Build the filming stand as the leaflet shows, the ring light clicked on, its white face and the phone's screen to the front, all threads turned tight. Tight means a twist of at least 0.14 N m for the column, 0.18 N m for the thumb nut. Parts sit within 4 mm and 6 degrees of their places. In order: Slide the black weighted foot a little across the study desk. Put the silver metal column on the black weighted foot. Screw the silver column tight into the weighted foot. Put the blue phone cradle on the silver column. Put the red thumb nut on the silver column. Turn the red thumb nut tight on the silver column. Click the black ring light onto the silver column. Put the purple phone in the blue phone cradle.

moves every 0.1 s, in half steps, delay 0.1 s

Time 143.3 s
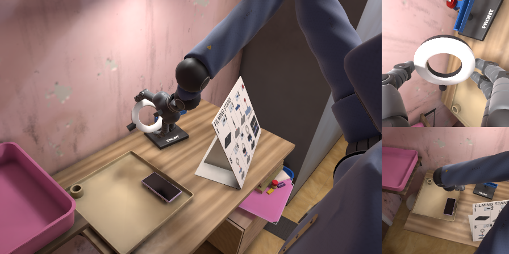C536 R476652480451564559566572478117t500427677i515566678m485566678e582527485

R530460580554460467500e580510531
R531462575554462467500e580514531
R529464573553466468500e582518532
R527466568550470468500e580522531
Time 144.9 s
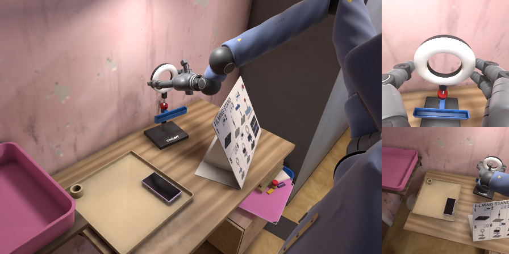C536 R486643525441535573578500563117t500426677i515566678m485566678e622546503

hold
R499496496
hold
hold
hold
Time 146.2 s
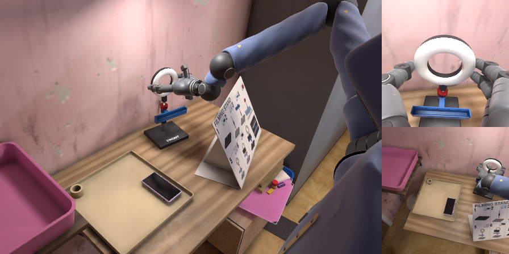C536 R486648525441534573578500563117t500427677i515566678m485566678e625557507

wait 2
R501496496
hold
R501494496
R501494496
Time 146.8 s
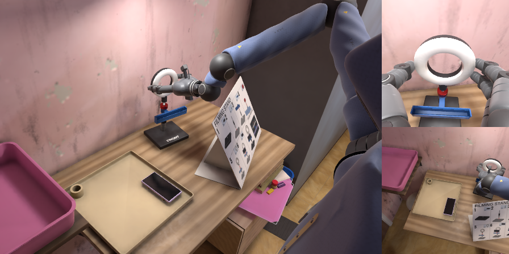C536 R486648525441534573578500563117t500427677i515566678m485566678e625557508

hold
hold
R500504494e510520507
R500510494e514534512
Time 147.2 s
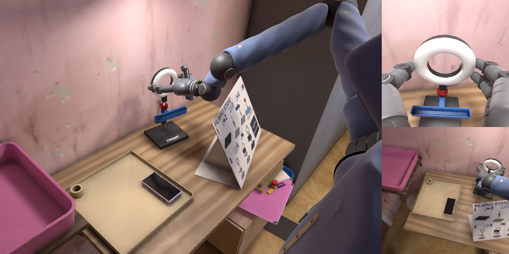C536 R486648525441534573578500563117t500427677i515566678m485566678e626558508

R500514497e515538513
R500516497e518540513
R500516497e518542513
R501518496e515536510
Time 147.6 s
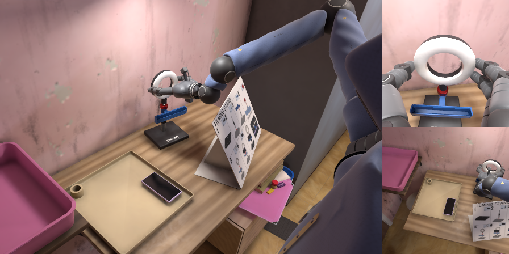C536 R486651525440533573578500563117t500427677i515566678m485566678e628565510

Re511524506
R500508497
hold
hold
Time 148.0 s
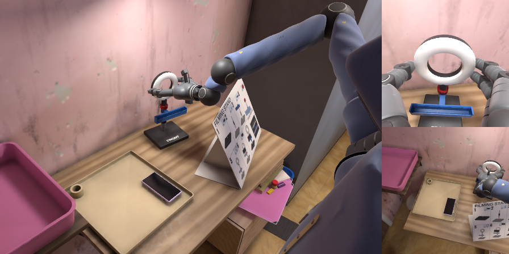C536 R486652525440533573578500563117t500427677i515566678m485566678e628568511

R500504497e511512503
R500500497e514522506
R500496497e517526506
R500494497501500499500e518524505
hold
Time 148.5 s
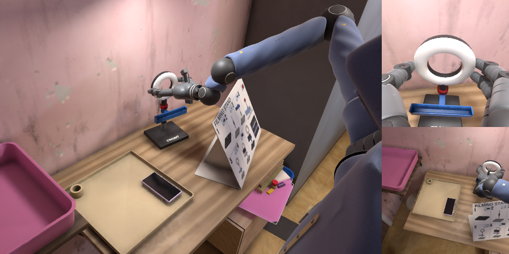C536 R486652525440533573577500563117t500427677i515566678m485566678e630571512

hold
Rt500531501i500477500m500477500e508514503
R501496496t500511502i500492501m500492501e513522504
R501498496t500499500i500501500m500501500e514528506
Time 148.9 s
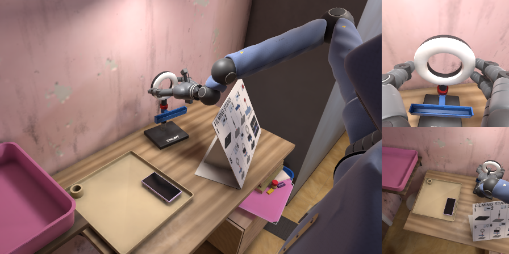C536 R486652525440533573577500563117t500427677i515566678m485566678e631573512

R504496493t500498500i500502500m500502500e515524504
R516488476t500497500i500504500m500504500
R529482455499500499500t500497500i500505500m500504500
R533480437487500498500t500491500i500512500m500512500
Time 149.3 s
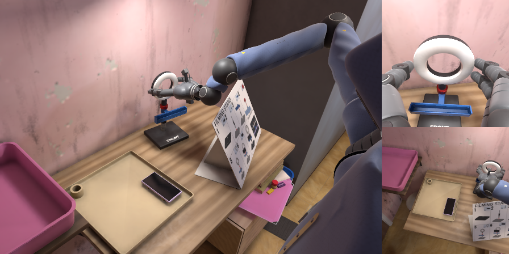C536 R489651523440533573577499563123t500423677i515569678m485569678e633576513

R532484427477504497500t500486500i500518500m500515501
R522494425465508495500t500489500i500516500m500514500e462450490
R507510429451512492500i500510500m500511500e461442485
R497522431441516491500e463440482
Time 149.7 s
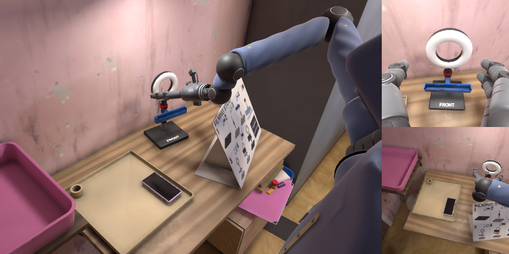C536 R494650509442548566579510561152t500409676i515588678m485585679e627567511

R494528428435520491500e465454484
R491532422434526492500
R490538415436528492500
R489546408441532496500t500501500
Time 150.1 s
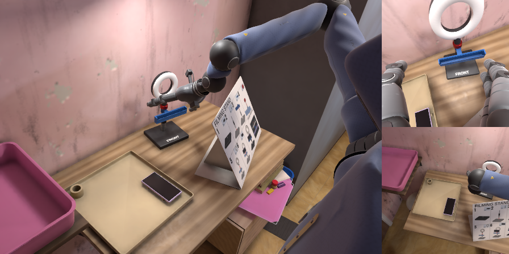C536 R494657493454576547588529538152t500409676i515589678m485589679e618559508

R490552401449538502500e446512502
R490558395460542505500e424504496
R489562397473544498500e384492484
R489560402483544491500e358488471
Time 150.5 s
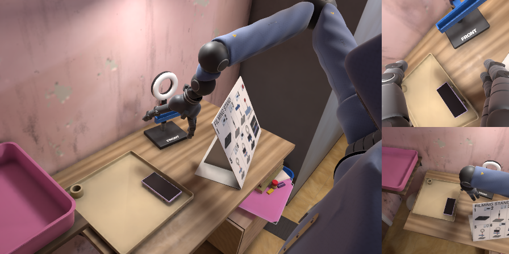C536 R492669473464588531593538502152t500410676i515589678m485589679e600559507

R489550416492540486500e346488457
R491544428497536483500e355490451
R492540435499536482500e359494444
R492542435503536480500
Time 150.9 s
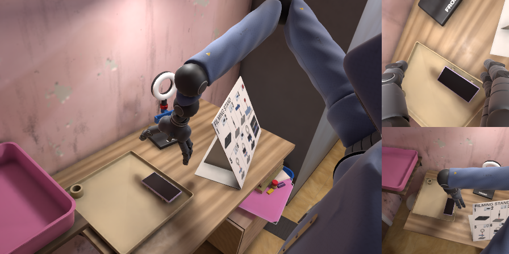C536 R490679458480592534593529476152t500410676i515589678m485589679e575556499

R491540436506534477500
R490540438506532477500
R492536446506528480500e387502421
R495526457507522485500e409482421
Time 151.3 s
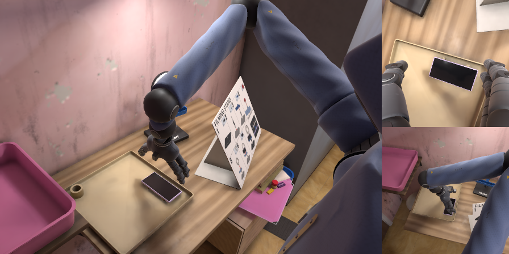C536 R489690444505592539586516452152t500410676i515589678m485589679e540557480

R498510475506512492500
R500502489
hold
hold
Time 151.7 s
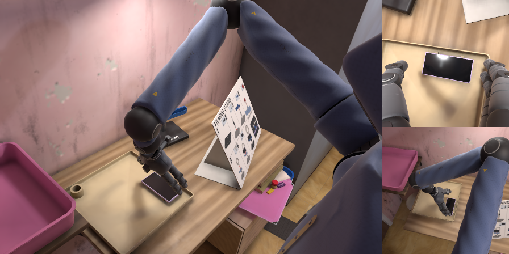C536 R489692440513590541583513446152t500410676i515589678m485589679e534555474

hold
hold
hold
R499498499
